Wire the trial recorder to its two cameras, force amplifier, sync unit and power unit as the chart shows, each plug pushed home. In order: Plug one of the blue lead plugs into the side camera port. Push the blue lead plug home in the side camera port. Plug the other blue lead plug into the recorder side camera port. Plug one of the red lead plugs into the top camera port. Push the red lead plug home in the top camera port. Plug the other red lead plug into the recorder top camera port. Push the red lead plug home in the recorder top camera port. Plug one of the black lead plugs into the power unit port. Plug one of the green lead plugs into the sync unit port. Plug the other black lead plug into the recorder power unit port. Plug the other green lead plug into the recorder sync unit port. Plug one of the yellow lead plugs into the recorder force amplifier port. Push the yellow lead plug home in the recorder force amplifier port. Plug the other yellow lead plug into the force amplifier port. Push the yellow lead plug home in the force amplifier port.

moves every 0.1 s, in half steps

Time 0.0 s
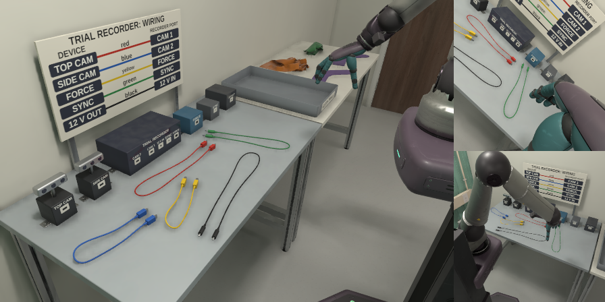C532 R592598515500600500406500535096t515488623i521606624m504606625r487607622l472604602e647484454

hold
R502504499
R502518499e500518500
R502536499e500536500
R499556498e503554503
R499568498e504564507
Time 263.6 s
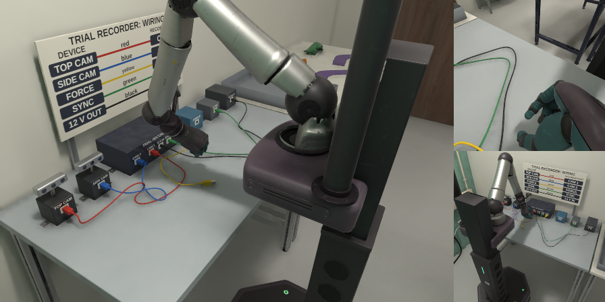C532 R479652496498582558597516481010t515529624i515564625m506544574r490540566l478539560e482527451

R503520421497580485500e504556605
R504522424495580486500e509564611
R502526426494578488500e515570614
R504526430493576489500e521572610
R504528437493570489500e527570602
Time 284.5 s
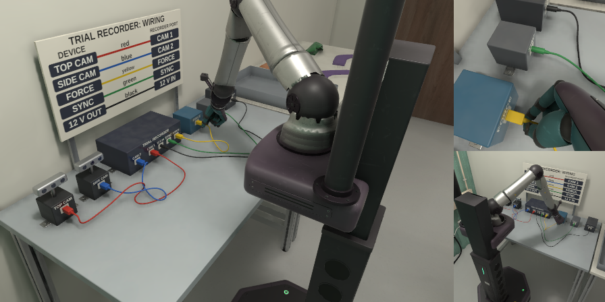C532 R482664560440580499550538578000t511545622i516555626m507545563r490543556l478542551e516536499

R498498499t505510497i503483494
R500498497t505508497i503484494
Ri503485494
R498496496t504504498i502490496m500500502r500499502l500499501
Rt503495500i500500498m500499504r500499504l501499503
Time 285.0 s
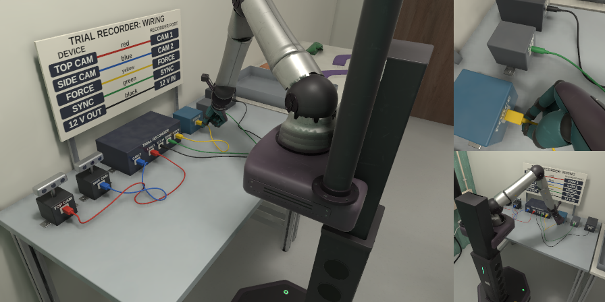C532 R482664560440580500549538579000t513544623i517555626m507545563r490543556l478542551e518536500

Rt502488501i499507499m500499509r500498508l501498507
Rt502487502i499508500m500499506r500499505l501498506
Ri499507500m500500503
Rt500496500i499506500m500500502r500500502l500499502
Rl500500502
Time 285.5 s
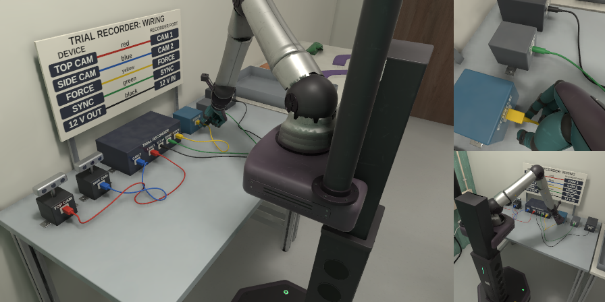C532 R482664560439580500549537579008t515531624i515563625m507544571r490541564l479539558e518536500

R503496500t500501500m500500502r500500502
R508482499m500500502
R518466499i500498500r500499501
R535444492r500499501
R549432483
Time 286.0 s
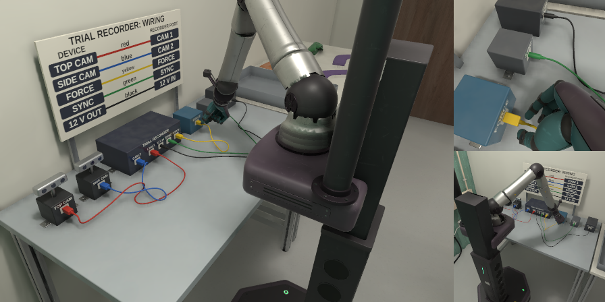C532 R485659560439580500549537579007t515532625i515563625m507544574r490540566l478539560e521532499

R558428474
R559436470
R544456476
R525476484
hold
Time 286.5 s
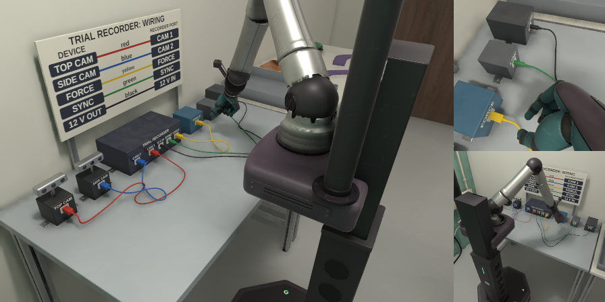C532 R493649556439580500549537579006t515532625i515563625m507544574r490540566l478539560e530522494

hold
R502498497
hold
R504494498499500502500t500493500i500506501
R518470504493498505500t500481500i500518501
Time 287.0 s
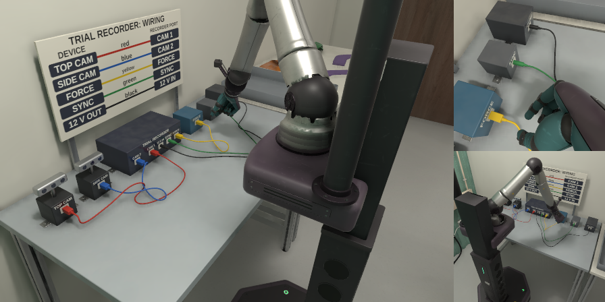C532 R494649555439579499549538579011t515529625i515566625m507544574r490540566l478539560e531521494

R538442510488498509500t500477500i500522500
R565418518479498514500
R587406522474496517500
R600402528471496521500
R608402531471496521500
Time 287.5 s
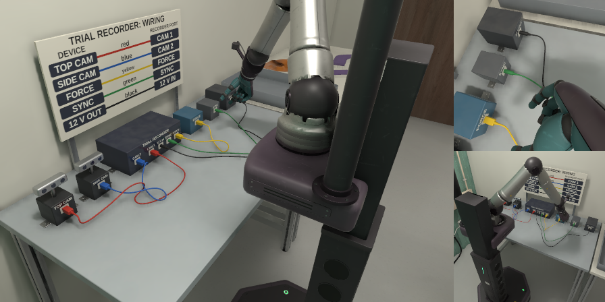C532 R507633559432572487543553573042t515508625i515586625m507544574r490540566l478539560e550515491

R609406529471496521500e614494480
R606414527471496521500
R596424524474496517500
R581438520479496514500
R551458512
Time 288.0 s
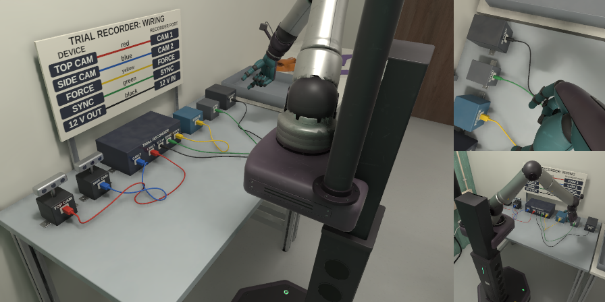C532 R525618564425560474535570563042t515508625i515586625m507544574r490540566l478539560e568514488

R528478504493498505500
hold
hold
R501498498
hold
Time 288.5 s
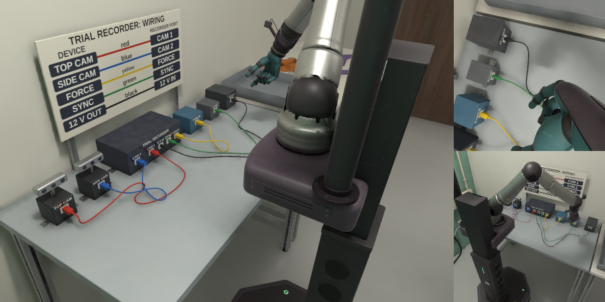C532 R527616564424559473533571562042t515508625i515586625m507544574r490540566l478539560e570515488

hold
hold
hold
hold
hold
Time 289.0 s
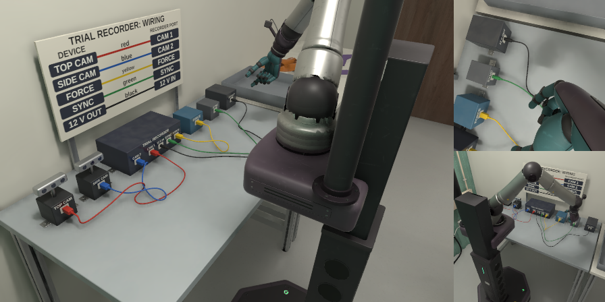C532 R527616564424559473533571562042t515508625i515586625m507544574r490540566l478539560e570515488

done
